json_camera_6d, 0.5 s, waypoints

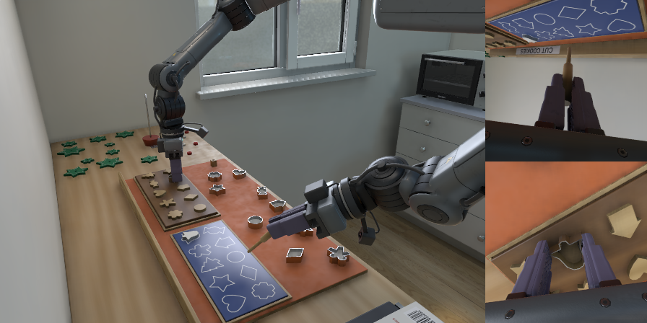R -196 38 1108, 3 92 39, 14 38 -91, 38. L 62 118 664, -83 40 39, -24 38 -89, 11. Base. Camera 499, -3 -92 -39
{"right": {"position": [-0.196, 0.038, 1.108], "rotation": [0.990, -0.081, 0.120, 0.141, 0.380, -0.914], "gripper": 0.038}, "left": {"position": [0.062, 0.118, 0.664], "rotation": [0.504, 0.834, 0.223, -0.238, 0.383, -0.893], "gripper": 0.011}, "base": [0.000, 0.000, 0.000]}

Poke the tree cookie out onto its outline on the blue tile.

{"right": {"position": [-0.196, 0.038, 1.108], "rotation": [0.990, -0.081, 0.119, 0.141, 0.380, -0.914], "gripper": 0.053}, "left": {"position": [0.062, 0.118, 0.664], "rotation": [0.504, 0.834, 0.223, -0.238, 0.383, -0.893], "gripper": 0.000}, "base": [0.000, 0.000, 0.000]}
